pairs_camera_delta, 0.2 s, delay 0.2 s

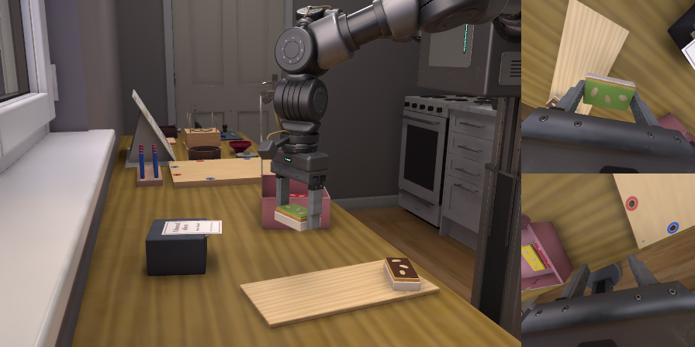R 100 -94 1506, -1 97 23, -1 -23 97, 70. L 67 77 877, -1 97 23, -55 -20 81, 77. Camera 1206, 0 -97 -23

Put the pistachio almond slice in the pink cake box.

R: position x=+0 y=+0 z=+0 | L: position x=+23 y=-29 z=+113 rotation rx=+0.4 ry=-18.2 rz=-4.9 grip=-1
